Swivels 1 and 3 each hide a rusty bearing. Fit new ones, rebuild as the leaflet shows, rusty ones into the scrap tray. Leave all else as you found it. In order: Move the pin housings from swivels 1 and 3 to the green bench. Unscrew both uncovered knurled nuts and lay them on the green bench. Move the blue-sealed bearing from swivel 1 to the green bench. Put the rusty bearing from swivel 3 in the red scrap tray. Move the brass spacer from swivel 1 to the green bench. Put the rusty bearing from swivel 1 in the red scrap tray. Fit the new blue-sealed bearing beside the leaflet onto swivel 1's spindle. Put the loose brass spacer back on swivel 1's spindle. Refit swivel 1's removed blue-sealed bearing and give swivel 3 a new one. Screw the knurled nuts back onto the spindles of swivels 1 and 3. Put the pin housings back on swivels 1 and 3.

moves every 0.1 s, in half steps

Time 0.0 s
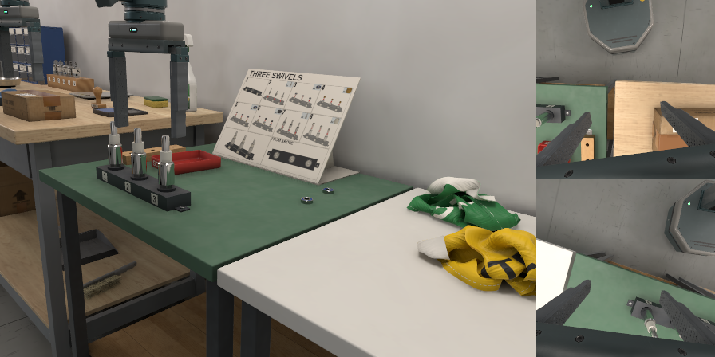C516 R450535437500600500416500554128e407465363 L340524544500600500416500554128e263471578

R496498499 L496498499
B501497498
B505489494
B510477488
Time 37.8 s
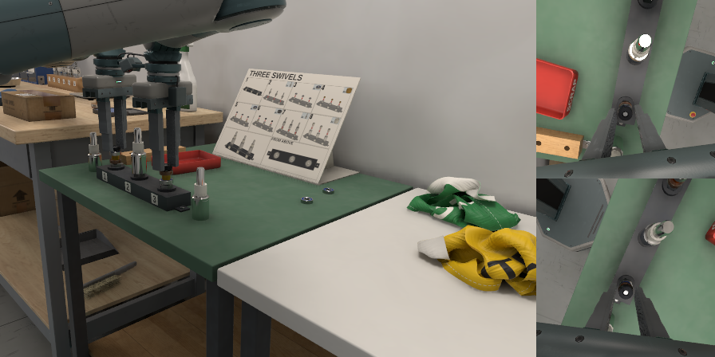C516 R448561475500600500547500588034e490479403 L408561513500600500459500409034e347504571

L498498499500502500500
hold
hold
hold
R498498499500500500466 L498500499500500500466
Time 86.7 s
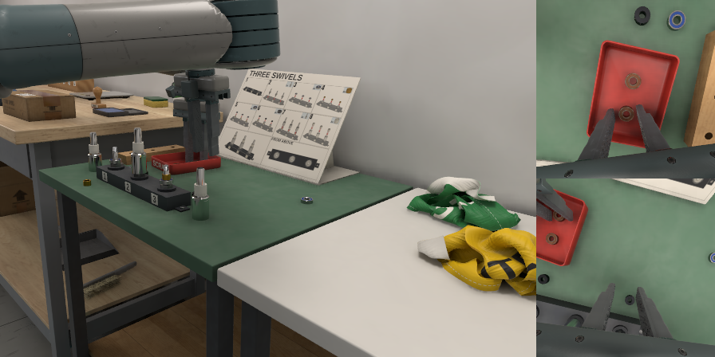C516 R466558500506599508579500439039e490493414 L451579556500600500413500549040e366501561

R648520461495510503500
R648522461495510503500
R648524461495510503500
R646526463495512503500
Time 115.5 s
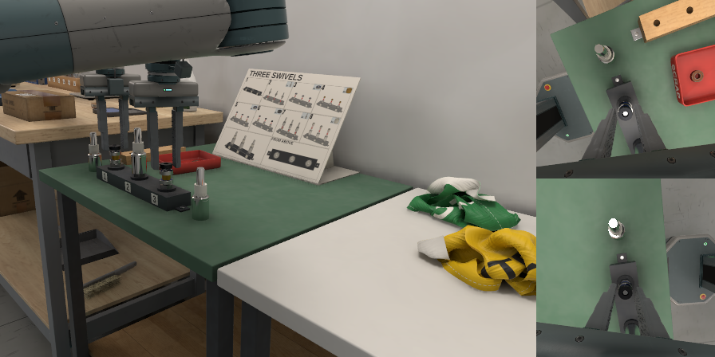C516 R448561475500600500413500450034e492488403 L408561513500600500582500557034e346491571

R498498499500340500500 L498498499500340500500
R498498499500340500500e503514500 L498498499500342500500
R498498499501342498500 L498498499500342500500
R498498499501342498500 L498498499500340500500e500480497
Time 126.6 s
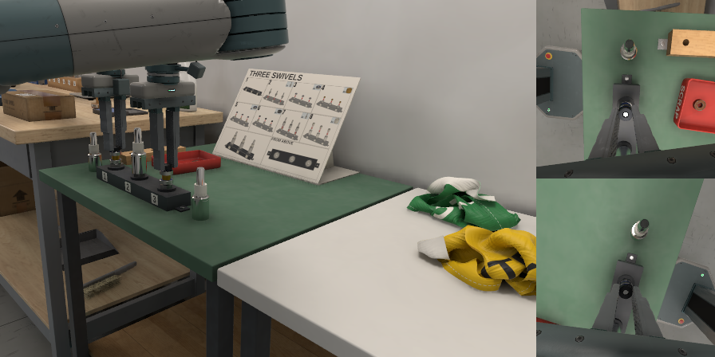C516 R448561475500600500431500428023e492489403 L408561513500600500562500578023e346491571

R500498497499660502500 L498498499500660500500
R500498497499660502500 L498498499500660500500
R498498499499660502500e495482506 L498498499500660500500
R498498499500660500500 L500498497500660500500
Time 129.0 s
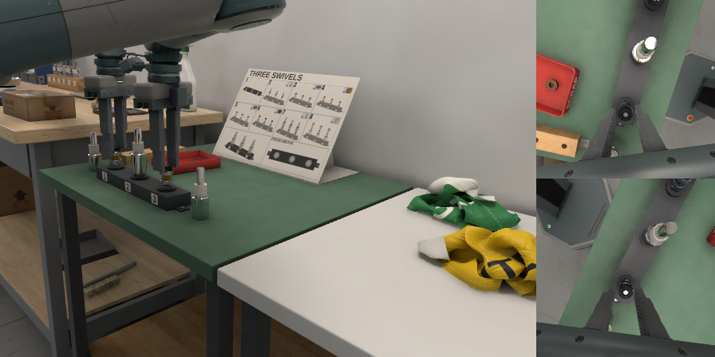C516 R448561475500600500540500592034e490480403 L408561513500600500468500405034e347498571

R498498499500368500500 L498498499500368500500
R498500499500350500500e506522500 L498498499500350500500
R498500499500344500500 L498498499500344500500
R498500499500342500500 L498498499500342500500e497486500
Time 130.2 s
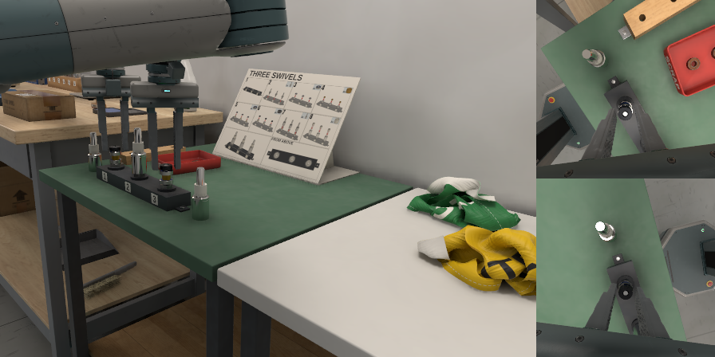C516 R448561475500600500410499456034e492488403 L408561513500600500586500552034e346492571

R498498499501340498500e502512501 L498498499500340500500
R498500499500340500500 L498498499500342500500
R498498499500342500500 L498498499500342500500e500480497
R498498499500342500500 L498498499500340500500
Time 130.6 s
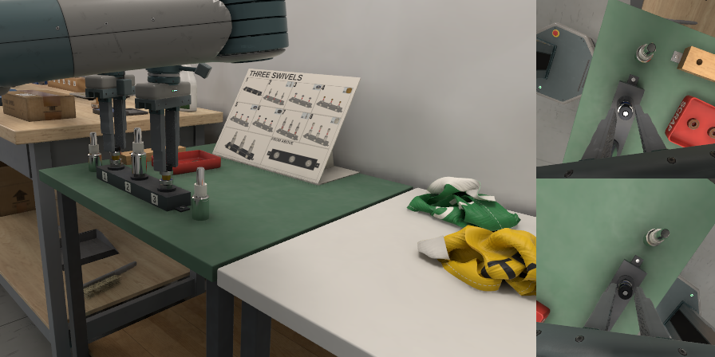C516 R448562475500600500464500407034e492490403 L408561513500600500528500596034e346490570

R498498499500340500500 L498498499500340500500
R498500499500340500500e503516500 L498498499500340500500
R497498500500340500500 L498498499500340500500
R497498500500340500500 L497498500500340500500e497480497
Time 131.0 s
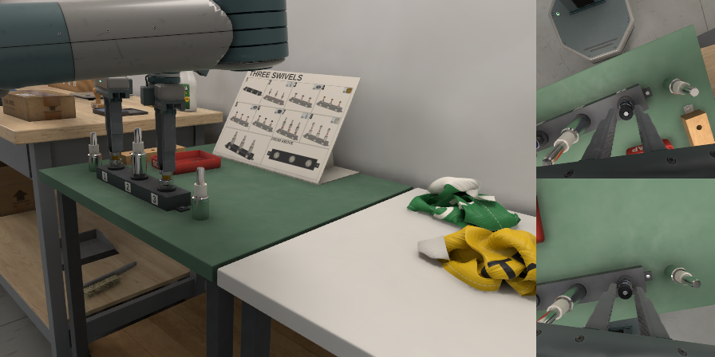C516 R448562475500600500556500417034e492493403 L409561513500600500437500578034e346487570

R498498499500340500500 L498498499500340500500
R498498499500340500500e502514501 L498498499500340500500
R498498499502344501500 L498498499500344500500
R498498499502378501500 L498498499500380500500
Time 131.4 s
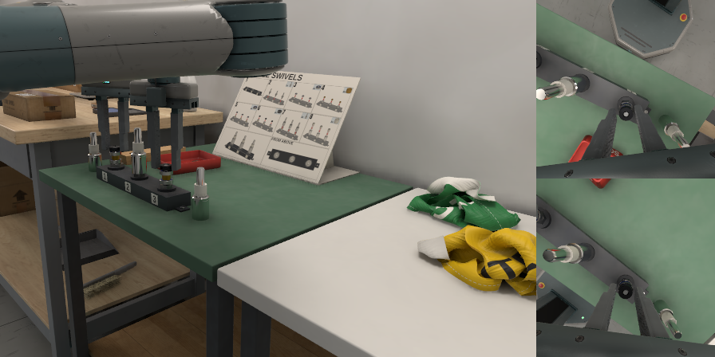C516 R448561475500600500599500488034e493495403 L408561513500600500400500504034e346483569

L498498499500426500500
R498498499501466498500
hold
hold
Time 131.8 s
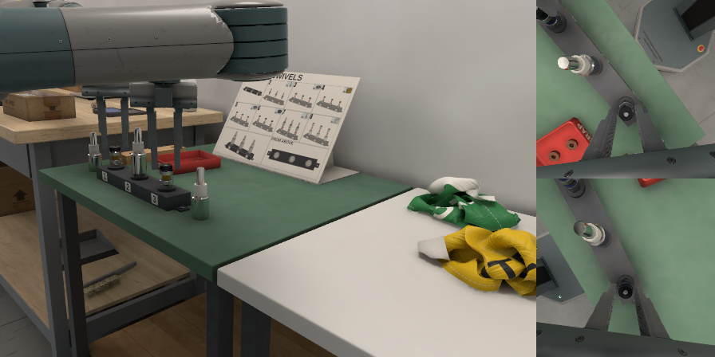C516 R448561475500600500598500520034e493496403 L409561513499600500404500472034e346482569

R498498499500500500500
R498498499500500500466 L498498499500500500466
hold
hold
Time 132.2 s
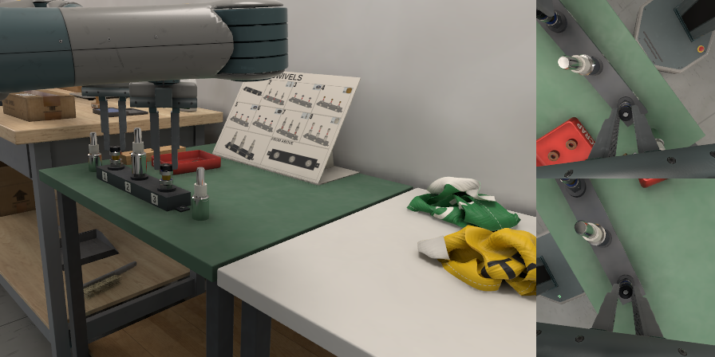C516 R448561475500600500598500521023e493496403 L408561513499600500404499472024e346482569

hold
R498498499500504500500 L498498499500502497500
R498498499500540500500 L498498499500538497500
R498500499500586500500e499492502 L498498499500584497500e497510503
R498500499500626500500 L498498499500626500500
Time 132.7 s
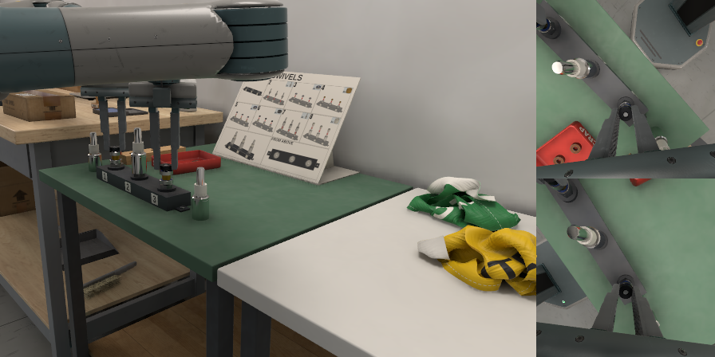C516 R448561475500600500600500505023e493496403 L408561513500600500401500486023e346483569

R498500499500646500500 L498498499500648500500
R498500499500656500500e497486503 L500498500500656500500
R498500499500658500500 L500498500500658500500
R498500499500660500500 L500498500500660500500e503518503
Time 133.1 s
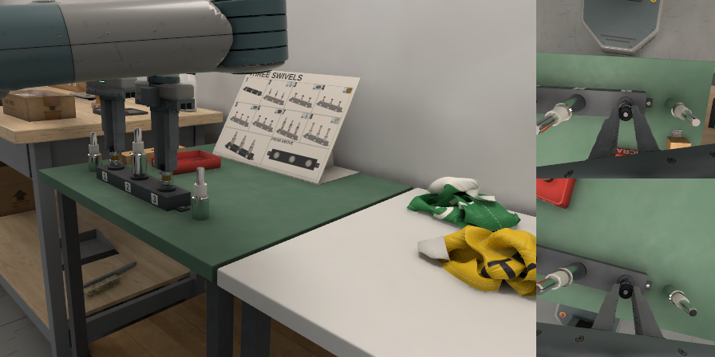C516 R448561475500600500573500432023e492493403 L408561513500600500421500562023e346486570

R498500499500660500500 L500498500500660500500
R498500499500660500500 L500498500501660498500
R498500499500660500500e497486503 L498498499501660498500
R498500499500660500500 L498498499500660497500
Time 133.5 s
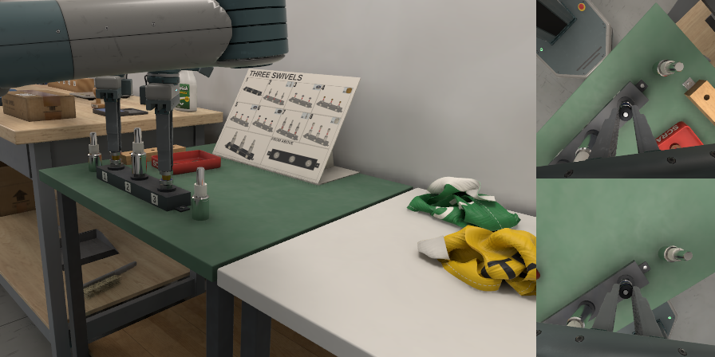C516 R448562475500600500496500400023e492492403 L408561513499600500495500600023e346489570

R498500499500660500500 L498498499498660499500e502520501
R500500497500660500500 L500498497500660500500
R500500497500660500500e497482500 L500498497500660500500
R500500497499660502500 L500498497501660498500
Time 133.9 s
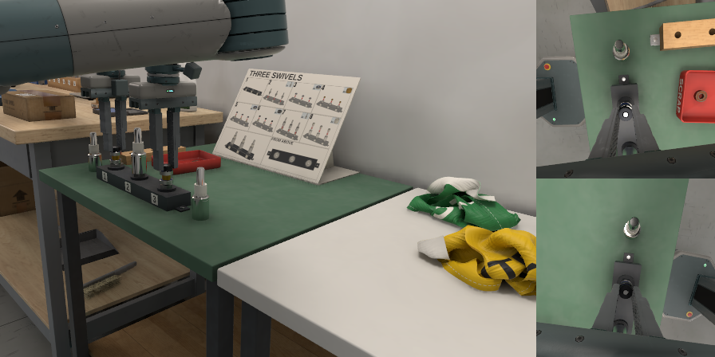C516 R448562475500600500422500437023e492489403 L408561513499600500572500569023e346492571

R500500497499660502500 L500498497498660499500e502518501
R498500499499660502500 L500498497498660499500
R498500499500660500500 L500498497498660499500
R498500499498660499500e496482505 L500498497498660499500e500518503
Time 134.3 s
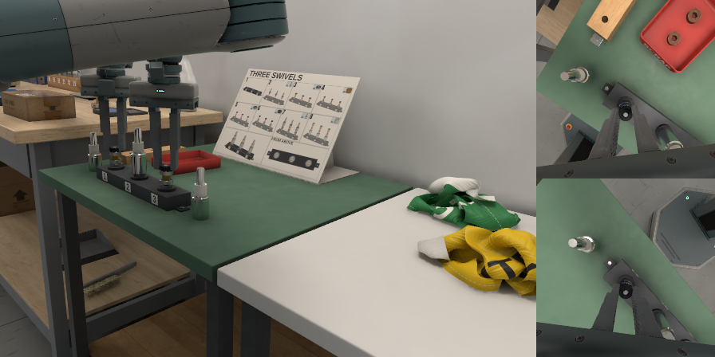C516 R448562475500600500402500517023e492486403 L408562513499600500600501491023e347494571

R497500497500660500500 L500498497498660499500
R497500497500660500500 L500498497498660499500
R497500497500660500500e496482502 L500498497498660499500e499514502
R497500497499660502500 L500498497498660499500
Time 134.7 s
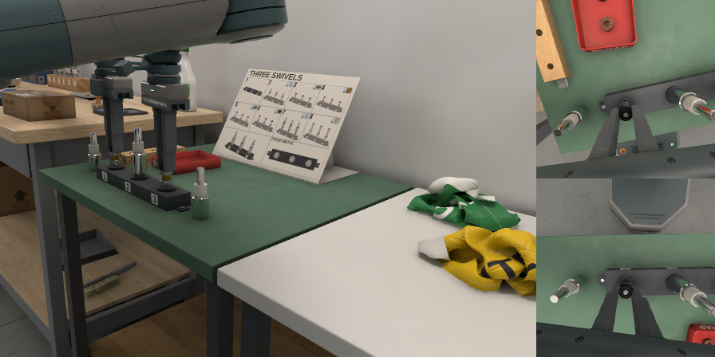C516 R448562475500600500448500586023e491483403 L408562513500600500559501419023e347497571

R498500499500660503500 L498498499498660499500
R498500499502658501500e495482503 L498498499498658499500
R498500499502630501500 L498498499498630499500
R497498497500584500500 L498498499500584500500
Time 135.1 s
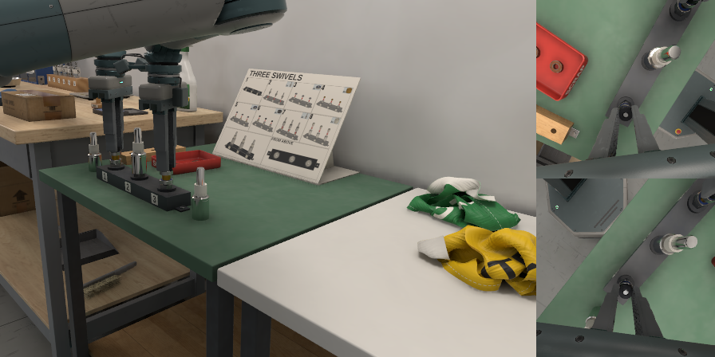C516 R448562475500600500520500598023e490480403 L408562513500600500489500401023e347499571

hold
hold
hold
hold
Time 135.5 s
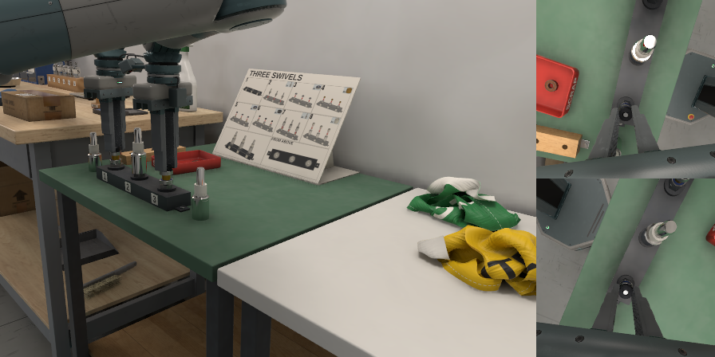C516 R448562475500600500545500589023e490479403 L408562513500600500463500407023e347499571

R498498499500500500511 L498498499500500500511
hold
hold
hold
hold
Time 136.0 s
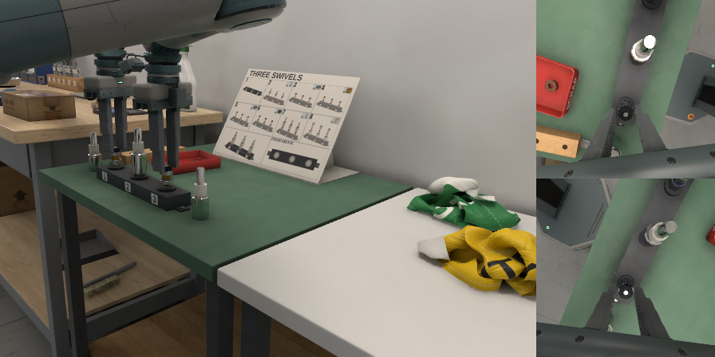C516 R448562475500600500545500589034e490479403 L408562513500600500463500407034e347499571

R498498499500470500500 L498498499500470500500
R498498499500424500500 L498498499500424500500
R498498499500382500500e504518501 L498498499500382500500e498488499
R498500499500356500500 L498498499500356500500
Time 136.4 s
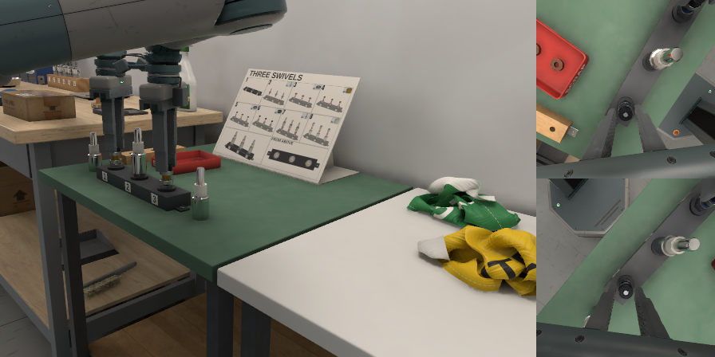C516 R448562475500600500517500599034e490481403 L408562513500600500491500400034e347499571

R498500499500346500500 L498498499500346500500
R498500499500342500500e504522501 L498500499501342498500
R497498500500340500500 L498498499501340498500
R497498500498340499500 L498498499501340498500e497484500
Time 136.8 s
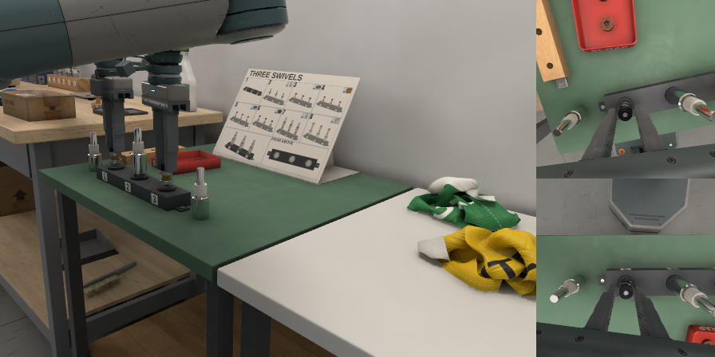C516 R448562475500600500431499572034e491484402 L409562513500600500575500434034e347496571

R497498500498340499500 L498498499500340500500
R498498499500340500500e503518503 L497498500500340500500
R498498499500340500500 L498498499500340500500
R498498499500340500500 L498498499500340500500
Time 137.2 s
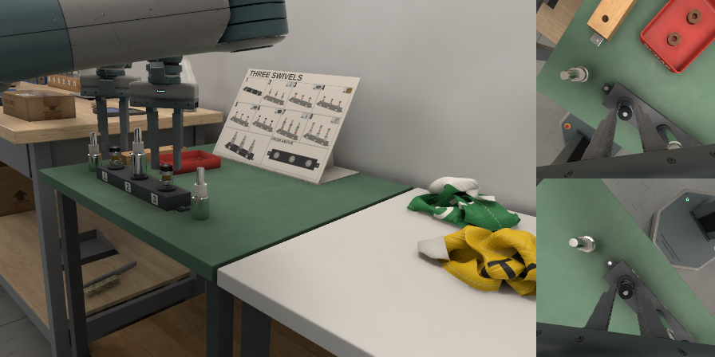C516 R448562475500600500400500495034e491487403 L408562513500600500599500514034e346494571

R498498499501340498500e503518503 L498498499500340500500e500484497
R498500499501340498500 L498500499500340500500
R498498499501340498500 L498498499500340500500
R498500499500340500500e503516503 L498498499500340500500e500484497
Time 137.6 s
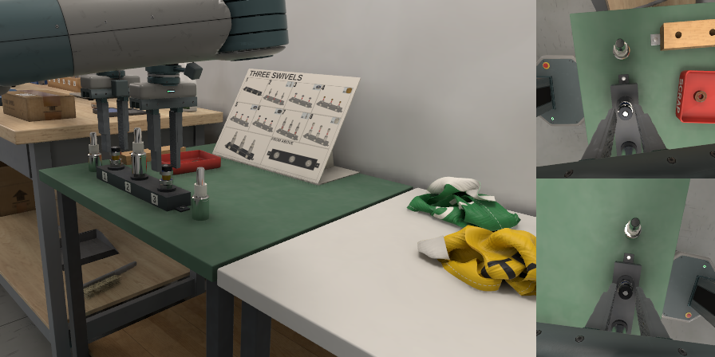C516 R448562475500600500438500421034e492489403 L408562513500600500555500584034e346491571

R498498499500340500500 L498498499500340500500
R498498499500342500500 L498498499500340500500
R498498499500342500500 L497500497500342500500e498482499
R498498499500340500500 L498498499500342500500
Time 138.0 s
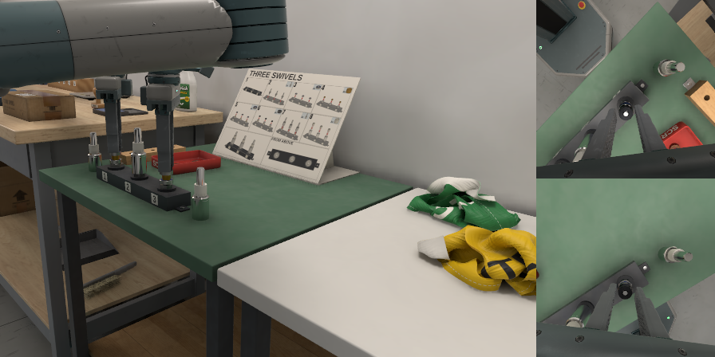C516 R448562475500600500518500402034e492492403 L408562513500600500473500596034e346489570

R498498499500340500500e502512501 L498498499500340500500
R497498500501340498500 L498498499500340500500
R498500499501340498500 L498498499500340500500
R498498499500366500500 L498498499498366499500e497484497
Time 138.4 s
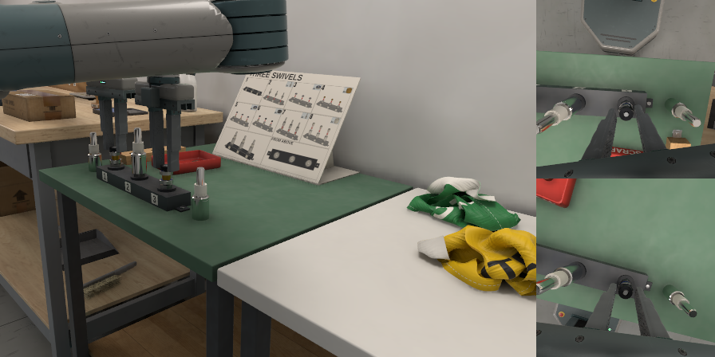C516 R448562475500600500586500449034e492494403 L408562513500600500410500543034e346486570

R498498499500412500500 L498498499500412500500
R498498499500456500500 L497498500500456500500
hold
L498498499
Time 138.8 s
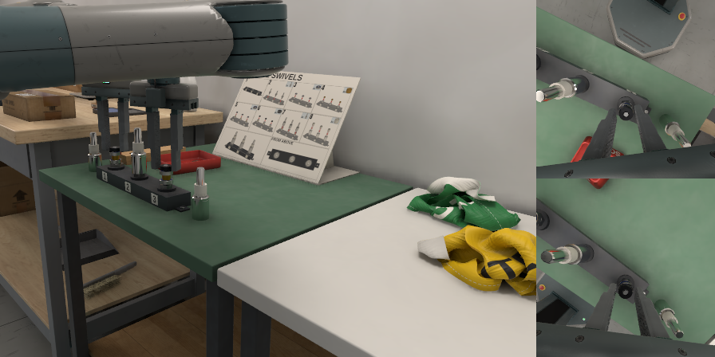C516 R448562475500600500597500475034e493495403 L408562513500600500401500516034e346484569

hold
hold
R498498499500500500466 L498498499500500500466
hold
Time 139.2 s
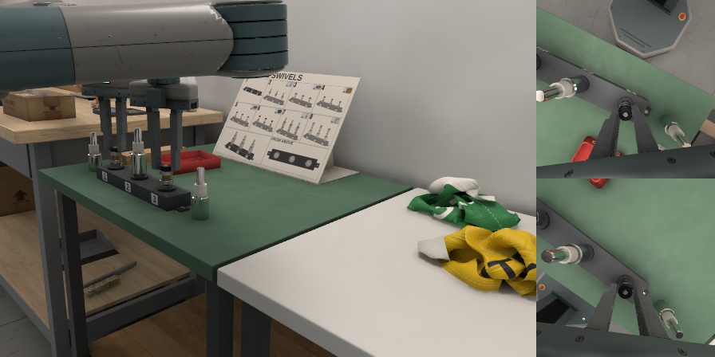C516 R448562475500600500597500476033e493495403 L408562513500600500401500516023e346484569

hold
hold
R497498500500526500500 L498498499500524500500
R497498500500570500500e500492500 L498498499501570498500
R497498500500614500500 L498498499501614498500
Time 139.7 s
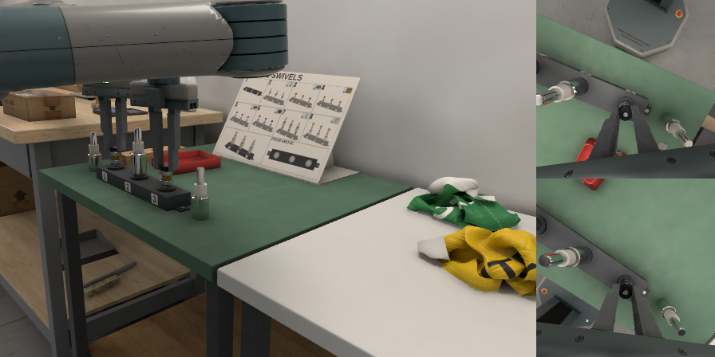C516 R448562475500600500594500465023e493495403 L408562513499600500404500526023e346484569

R498498499500640500500 L498500499500642500500
R498498499500652500500 L498500499500652500500
R498498499500656500500e498488499 L498500499500656500500e502522504
R498498499501658498500 L498500499498656499500
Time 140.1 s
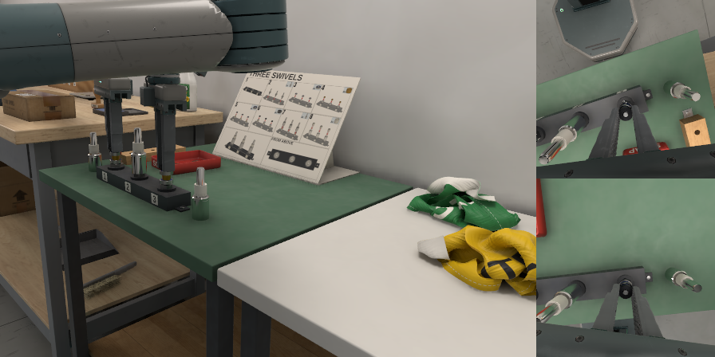C516 R448562475500600500552500415023e492493403 L408562513500600500441500580023e346488570

R498498499501658498500 L500500500500658500500
R500498500500658500500e497484500 L500500500500658500500
R500498500500658500500 L500498500500658500500e500516503
R500498500500658500500 L500498500500658497500
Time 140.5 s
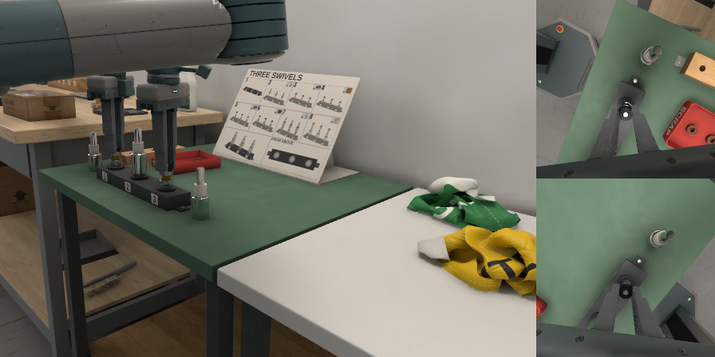C516 R448562475499600500461500408023e492490403 L408562513499600500531500595023e346491570

R498498499498658499500 L500498500500658497500
R500498497498658499500 L498498499500658497500
R500498497498658499500e497484503 L498498499501658498500e502516501
R500498497500658500500 L500498497501658498500
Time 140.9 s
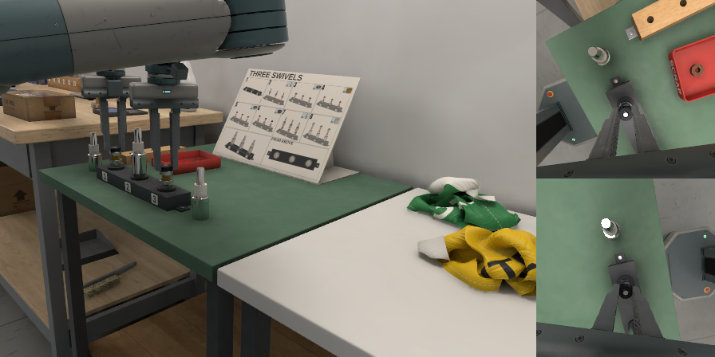C516 R448562475500600500409500458023e492488403 L408562513499600500587501550023e346493571

R500498497500658500500 L500498497501658498500
R500498497500658500500e496482502 L501498498500658500500
R500498497500658500500 L501498498498658499500e497516503
R498498499499658502500 L500498497498658499500
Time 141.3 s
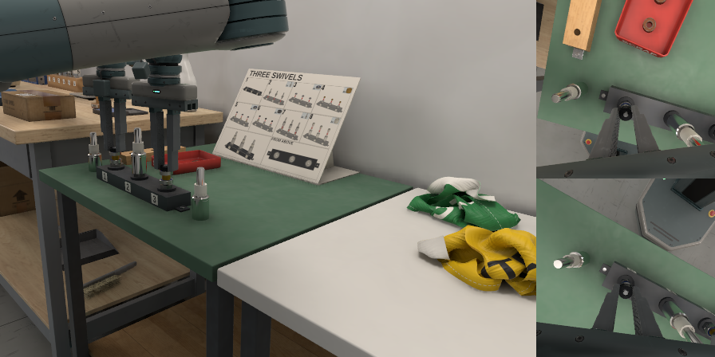C516 R448562475500600501413499549023e491486402 L408562513499600500591501458023e347495571

R497498497497646500500 L500498497498646499500
R497498497499626502500 L500500497498626499500
R498498499500592500500 L500500497500592500500
R498498499500556500500 L498500499500556500500
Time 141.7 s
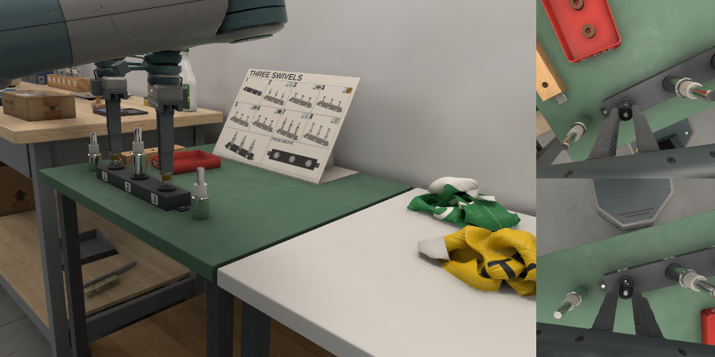C516 R448562475500600500460500592024e491484403 L408562513500600500548500412024e347497571

L498500499500528500500
R498498499500510500500
hold
hold
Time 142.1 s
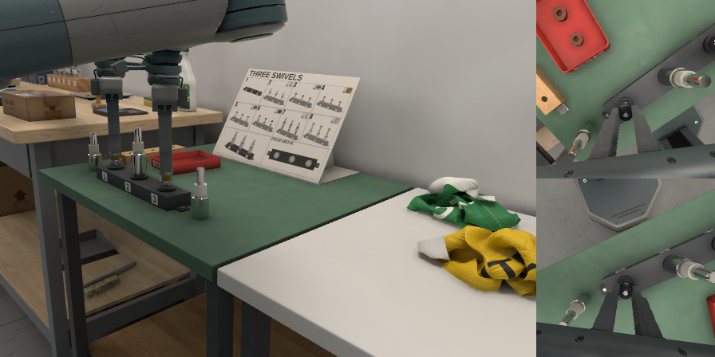C516 R448562475500600500476500597023e491483403 L408562513500600500532500405023e347498571

R498500499500506500500e499494502 L498498499500504500500
R498500499500528500500 L498498499500526500500
R498500499500550500500 L498498499500550500500e499502502
R498498499500548500500 L498498499500550500500
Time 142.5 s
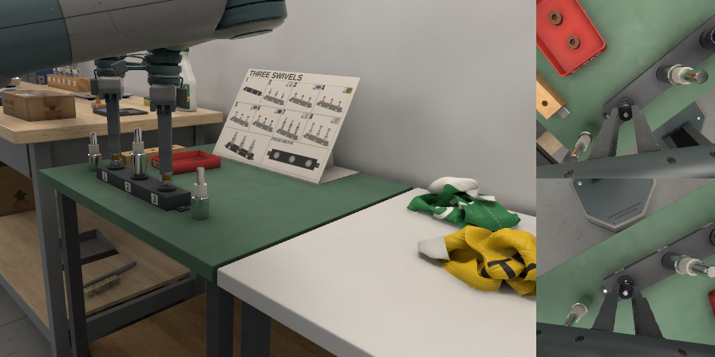C516 R448562475500600500482500598023e491482403 L408562513500600500526500404023e347498571

R498498499500534500500
hold
hold
hold
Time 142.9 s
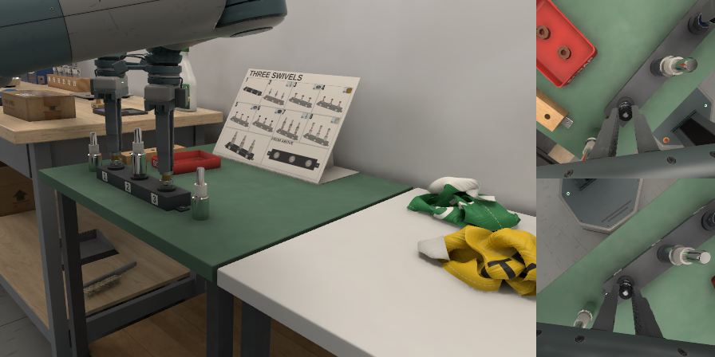C516 R448562475499600500499500600023e490482403 L408562513500600500509500400023e347498571

hold
R498498499500502500513 L498498499500502500513
hold
hold
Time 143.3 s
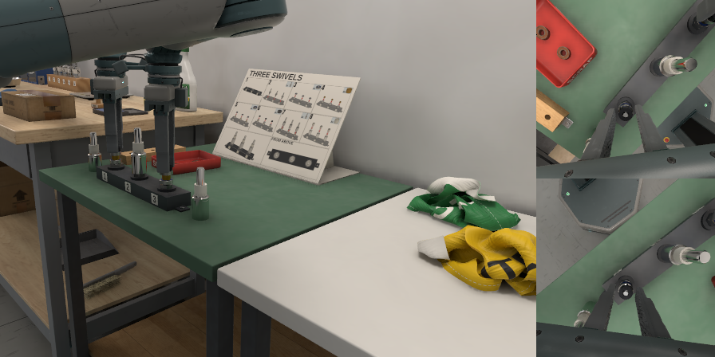C516 R448562475499600500500500600036e490482403 L408562513500600500509500400036e347498571

hold
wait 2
R498486499 L498486499
R498472499 L498472499
R498456499 L498456499
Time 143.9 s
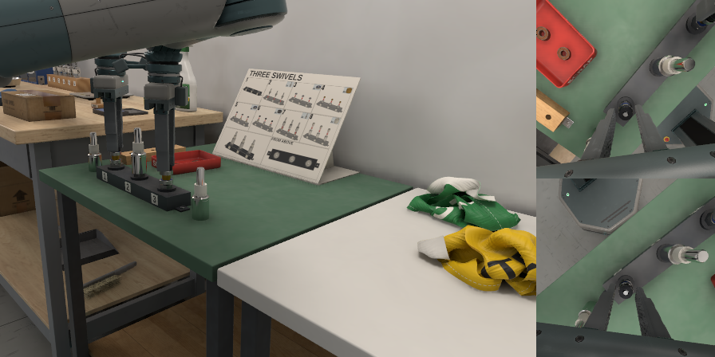C516 R448561475499600500501500600036e490481402 L409561513500600500508500400036e347497571

R500448497500500500518 L494448500500500500518
R510448488500492500500 L485450511500492500500
R526454473500482500500 L471456525500484500500
R549462453498468499500 L449462546500470500500
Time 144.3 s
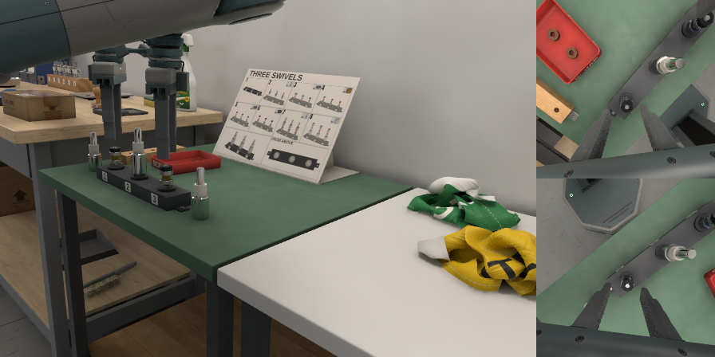C516 R449553474499600500497500600054e490478399 L407553515500600500511500401054e345493571

R568466434501458498500 L429466563500458500500e400480530
R581472422498448499500 L416474575500450500500
R585482417500446500500 L412482580500446500500
R577494426498450499500 L422494572500452500500
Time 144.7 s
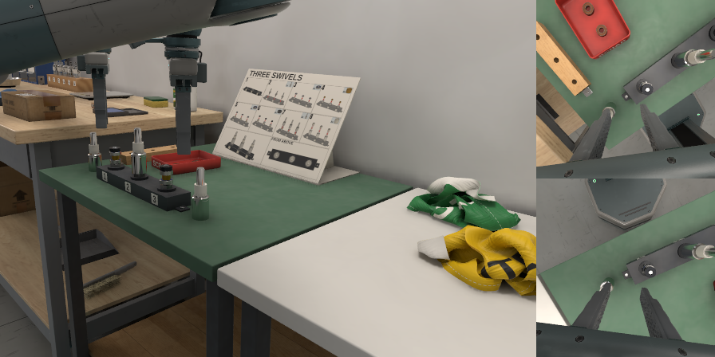C516 R461549463500600500473500596054e492479384 L396549525500600500534500406054e328490576

R562504440498460499500e503522423 L436504558500460500500
R540506460498474499500e500512455 L457508537
hold
hold
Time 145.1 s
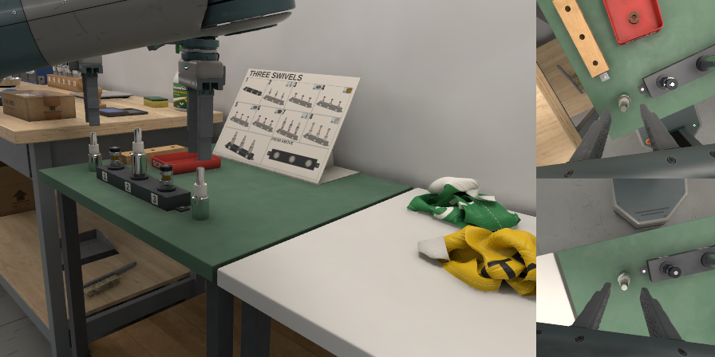C516 R469550456500600500456500590054e492482374 L388550533501600500550499413054e316492578

L496500502502498501500
hold
R498500499
hold
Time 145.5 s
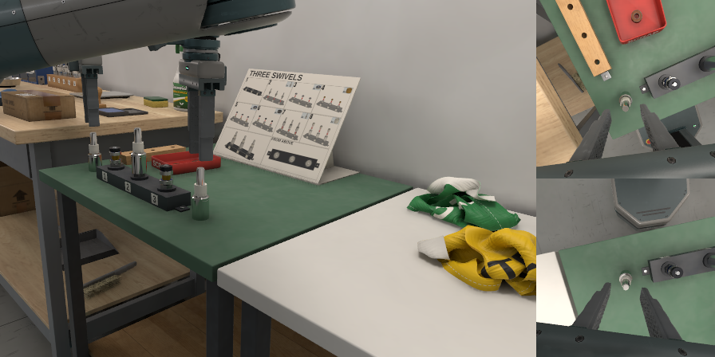C516 R469550456500600500456500590054e492482374 L387550533500600500550500414054e316492578

hold
hold
R497500500
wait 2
R498526499 L498526499
R498554499 L500554500
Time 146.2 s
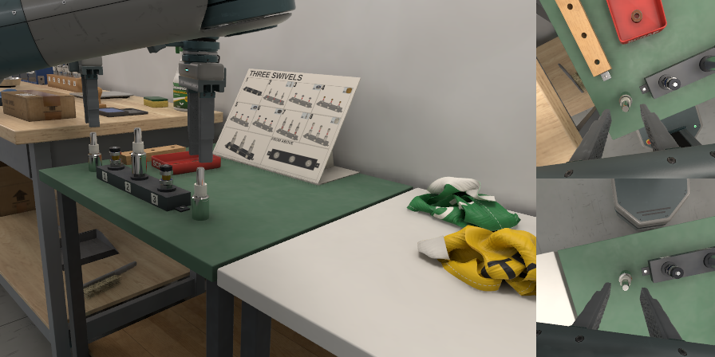C516 R469551456500600500456500590054e492482374 L387551533500600500550500414054e316492578

R498580499 L500580500
R498588499 L500588500e498550506
R498590499 L498590499e499550504
R498588499 L497588497e496548505
